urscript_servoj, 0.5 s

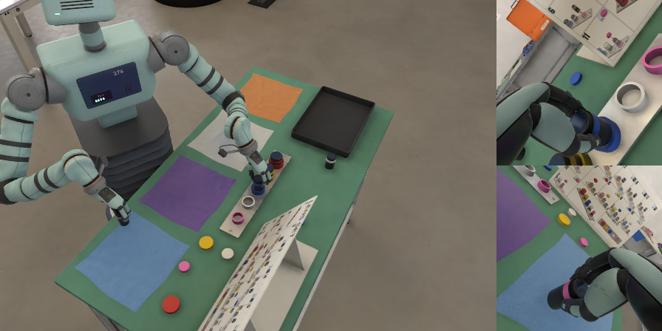R joints 33 39 -29 129 68 -108 67, 430 -129 96, 0 0 -100, 90 43 0, 22, tips 11 21 104, 19 56 105, 3 56 105. L joints 24 37 -9 112 52 -111 79, 508 318 65, 1 1 -100, -94 -35 -1, 30, tips 14 -18 104, 19 -61 105, 4 -60 105. Torso joints 256. Base. Camera 1206 -125 1103, -56 33 -76, 50 87 0
servoj([0.5709, 0.6802, -0.5091, 2.2455, 1.1941, -1.8787, 1.1640]) # right
rq_move(185) # right
set_thumb([0.011, 0.021, 0.104]) # right
set_index([0.019, 0.056, 0.105]) # right
set_middle([0.003, 0.056, 0.105]) # right
servoj([0.4201, 0.6398, -0.1518, 1.9495, 0.9108, -1.9411, 1.3719]) # left
rq_move(160) # left
set_thumb([0.014, -0.018, 0.104]) # left
set_index([0.019, -0.061, 0.105]) # left
set_middle([0.004, -0.060, 0.105]) # left
set_torso([0.256])
set_base([0.000, 0.000, 0.0000])

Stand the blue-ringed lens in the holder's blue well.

rq_move(233) # right
set_thumb([0.014, 0.048, 0.094]) # right
set_index([0.017, 0.037, 0.097]) # right
set_middle([0.004, 0.047, 0.101]) # right
servoj([0.4036, 0.6371, -0.1691, 1.9298, 0.8712, -1.8863, 1.3543]) # left
rq_move(207) # left
set_thumb([0.017, -0.047, 0.094]) # left
set_index([0.017, -0.041, 0.099]) # left
set_middle([0.004, -0.049, 0.101]) # left
set_base([0.000, 0.000, -0.0003])
